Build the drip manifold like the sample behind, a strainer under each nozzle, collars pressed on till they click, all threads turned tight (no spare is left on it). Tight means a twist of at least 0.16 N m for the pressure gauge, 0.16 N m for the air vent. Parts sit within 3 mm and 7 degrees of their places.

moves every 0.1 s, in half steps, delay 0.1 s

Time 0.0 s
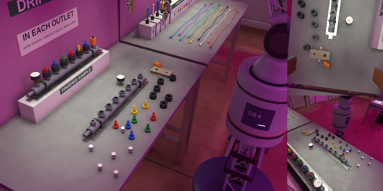C535 R512642628500600500411500546176e586479580

hold
R500504500
R500516500e500516500
R500532500e502534500
R500546500e500544500
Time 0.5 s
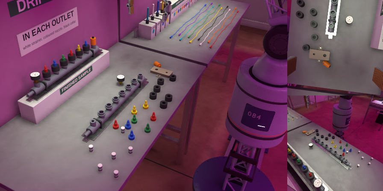C535 R512644628500600500411500546176e586480581

R500552500e494546502
R500548500e496542502
R500542500e500540500
R500538500e502540500
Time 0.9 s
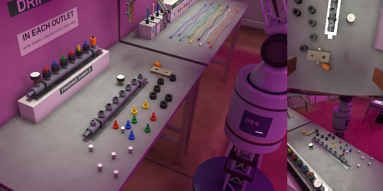C535 R512656628500600500411500546176e585492581

R500542500e502540500
R500540500e500540500
R500534500e504538498
R500522500e508532496
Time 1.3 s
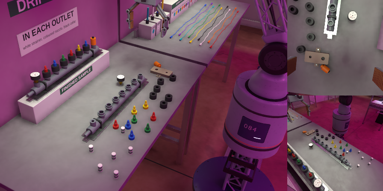C535 R512665628500600500411500546176e585501581

hold
R500500500
hold
hold
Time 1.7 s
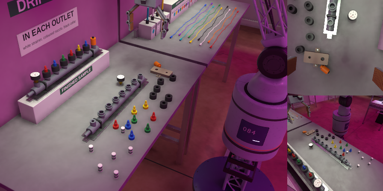C535 R512666628500600500411500546176e586503580

hold
B498500500
B489500500
B475500500
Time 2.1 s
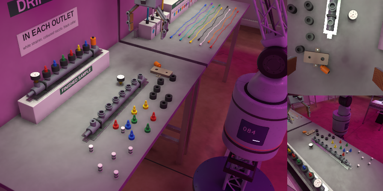C535 R512666628500600500411500546176e586503581

B461500500
B453500500
B451500500
B457500500
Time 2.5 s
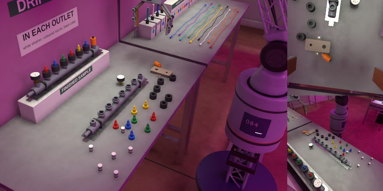C535 R520666644500600500411500546176e593503594

B468500500
B484500500
hold
hold
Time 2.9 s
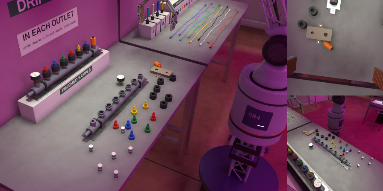C535 R526666655500600499411500546176e600503607

hold
hold
hold
R494500472500500500460
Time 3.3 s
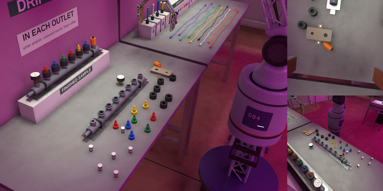C535 R525666654500600500411500546176e600503606

R489502443500500500460
R485508415500500500460
R480514401500500500460
R480518393500500500460
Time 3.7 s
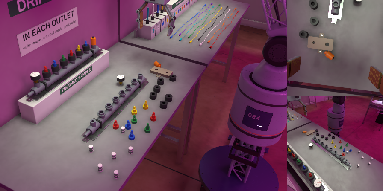C535 R522668637500600501411500546147e598501598

R479518391498500500460
R480518393496500500460
R480518393496500500460
R480518393496498502460
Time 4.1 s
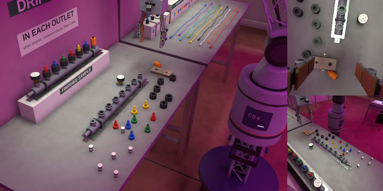C535 R518672613501600502412500547090e594501587

R480518393496498502460
R480518393494500500460
R479520391494500500471
R480520393
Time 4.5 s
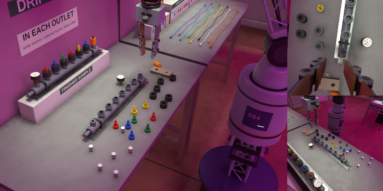C535 R513676590501600502411500546032e590502577

R479518393
R480518393
R479518391
R479520391
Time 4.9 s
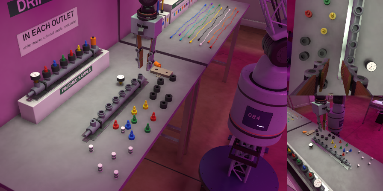C535 R509679566501600502411500546032e584505565

R478520393
R478518393
R478518393
R479518391
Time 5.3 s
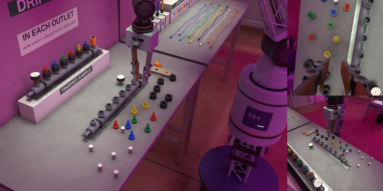C535 R504684542501600502411500546032e579508553

R477518391
R477520391
R478518393
R480518393
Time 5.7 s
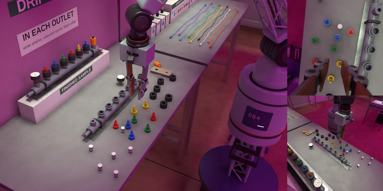C535 R500688518501600502411500546032e573514539

R480518393
R477520391
R477520391
R477520391
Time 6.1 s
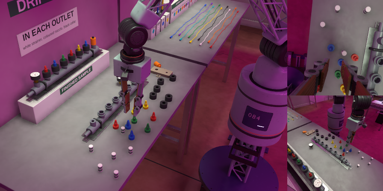C535 R495692495501600502411500546032e569521525

R477518391
R477518391
R477520391
R478520393
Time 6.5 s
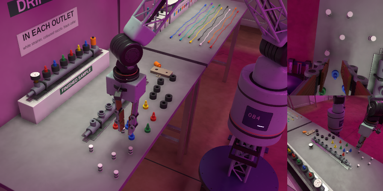C535 R491696471501600502411500546032e565530511

R478520393
R478520393
R478524397
R481526417
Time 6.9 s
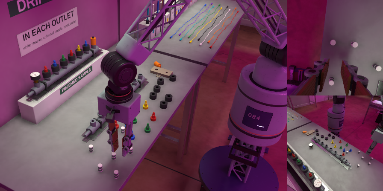C535 R487699450501600502411500546032e562537500

R486526441
R492516472
R496504492
hold
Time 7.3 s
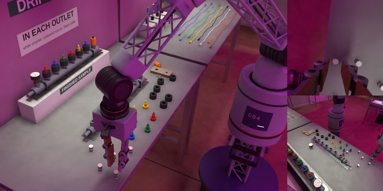C535 R485703440500600501411500546032e560545492

hold
R498520500
R498540498
R498550498
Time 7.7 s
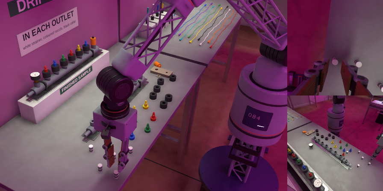C535 R484708440500600500411500546032e558547492

R500540500
R498520500
hold
hold
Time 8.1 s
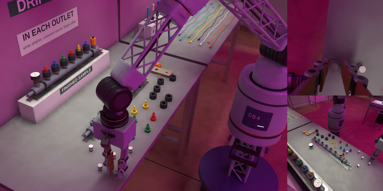C535 R484713439500600500411500546032e556550490

R500500500500500500483
hold
hold
hold
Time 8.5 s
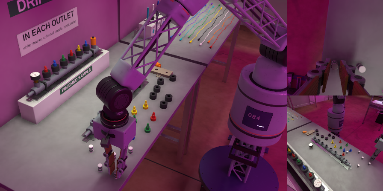C535 R484713440500600500411500546017e556550490

hold
hold
R495484518500500500497
R490468541
R482458567
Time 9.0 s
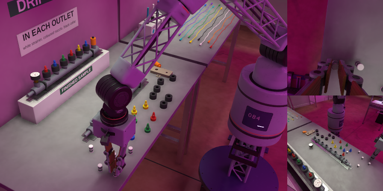C535 R483710444500600500411500546016e557547493

R475462586
R472466596
R472468598
R474472598
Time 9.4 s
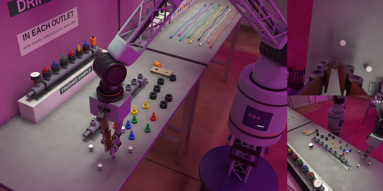C535 R477702464500600499411500546016e556540507

R472472598
R474470598
R472470596
R472470596
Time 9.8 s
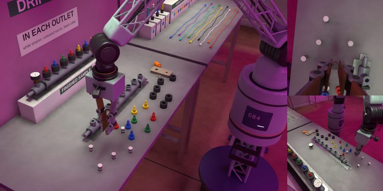C535 R471696485500600499411501546016e554534521

R472472596
R474474598
R474478594
R479492575
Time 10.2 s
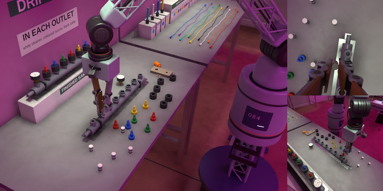C535 R465690507500600499411501546016e553531534

R485506551
R491510525
R496504508
hold
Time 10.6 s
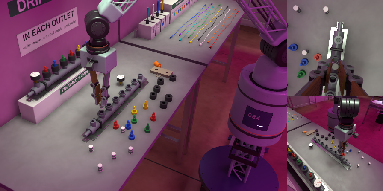C535 R463691514501600499411501546016e552532537

hold
hold
hold
R500500498
hold
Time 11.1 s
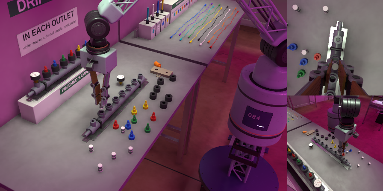C535 R463691514500600500411500546016e552532537

R500502498
hold
R500500500
hold
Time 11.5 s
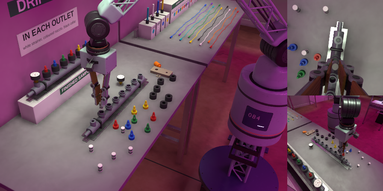C535 R463691513500600500411500546016e552532537

R500508500
R500522500
R498530500
R500528500
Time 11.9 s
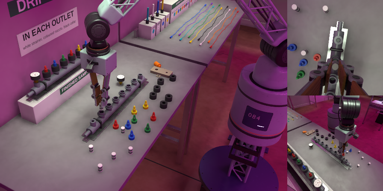C535 R463694513500600500411500546016e550534536

R500528500
R500530500
R500526500
hold
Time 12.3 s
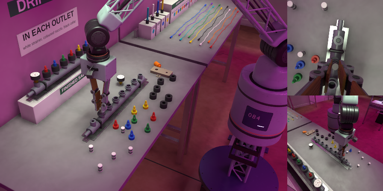C535 R463700513501600500411500546016e547537536

hold
hold
hold
R500500500500500500512
hold
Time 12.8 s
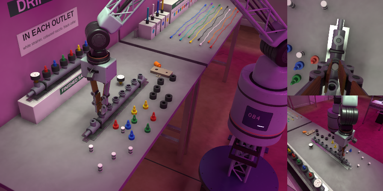C535 R463701513500600500411500546016e547537536

hold
hold
hold
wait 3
R497478488
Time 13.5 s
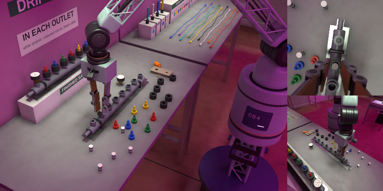C535 R463701513500600500411500546029e547537536

R496458472500500500503
R492464440
R487488411
R484512395500500500500
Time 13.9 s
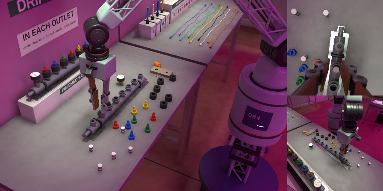C535 R462694504500600500411500546032e549536530

R486520395
R486528397
R484530401
R489532421
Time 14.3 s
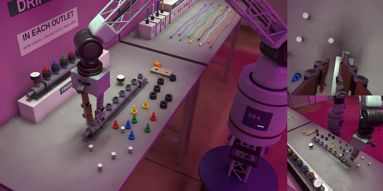C535 R458699481501600501411500546032e546546516

R493530444
R496518472
hold
hold
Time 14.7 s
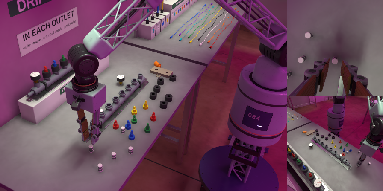C535 R457703471500600501411500546032e544550511

hold
R498522500
R498540500
R500548500
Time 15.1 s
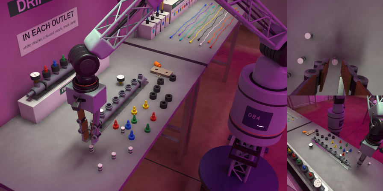C535 R457706471500600500411500546032e543552511

R500538500
R500522500
hold
R500498500
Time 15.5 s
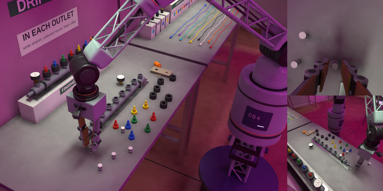C535 R457714471500600500411500546032e541555510

R500500500500500500483
R500502500
hold
hold
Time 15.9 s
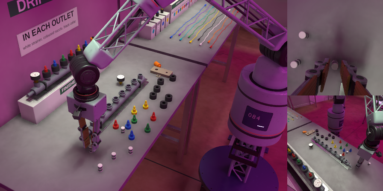C535 R457713471500600500411500546017e541555510

hold
hold
R500476504500500500497
R503450510
R508430532
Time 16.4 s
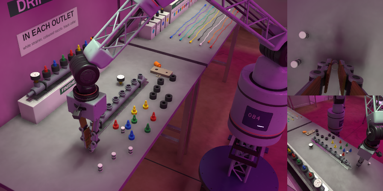C535 R457710472500600500411500546016e543552511

R513430553
R519442577
R521458589
R522474595
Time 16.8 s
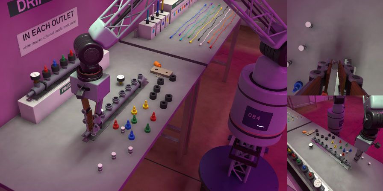C535 R460696485499600499411499546016e549539522

R524476599
R522480601
R524480599
R524484597
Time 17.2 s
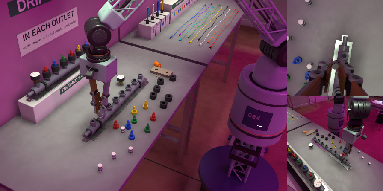C535 R465691507499600498411500546016e554530535

R522488595
R517500577
R513512551
R506512526
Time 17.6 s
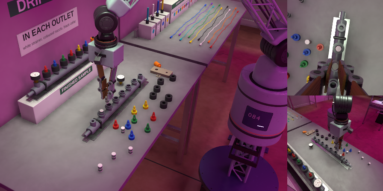C535 R470690525499600498411500546016e556526545

hold
hold
hold
R498518500
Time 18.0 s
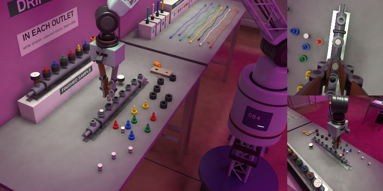C535 R470691527500600499411500546016e556526545

R498532500
R498534500
R502526500
R500526500
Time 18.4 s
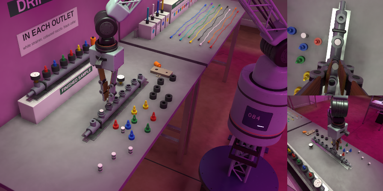C535 R470697527500600500411501546016e552530544

R500530500
R500520500
hold
hold
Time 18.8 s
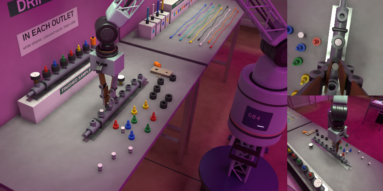C535 R470701527500600500411500546016e550532543

R500500500500500500512
hold
hold
hold
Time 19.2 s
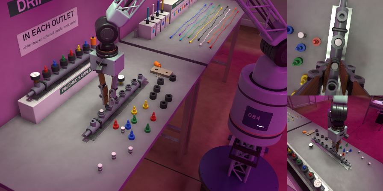C535 R470701527500600500411500546028e550532543

hold
hold
R499476488
R498454472500500500503
R500456438
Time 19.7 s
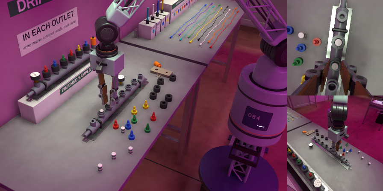C535 R470698525500600500411500546029e553530542

R498480408
R497498392
R497508390
R498516392
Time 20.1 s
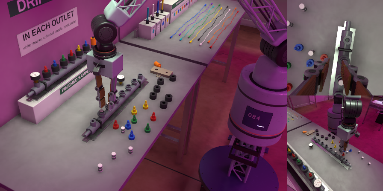C535 R469693505500600501411500546032e554532530

R497516392
R497514390
R499516390
R497516390
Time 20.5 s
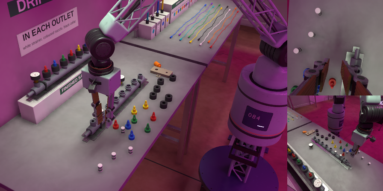C535 R469697481501600501411500546032e552539515

R499514392
R498516394
R498520398
R497522416
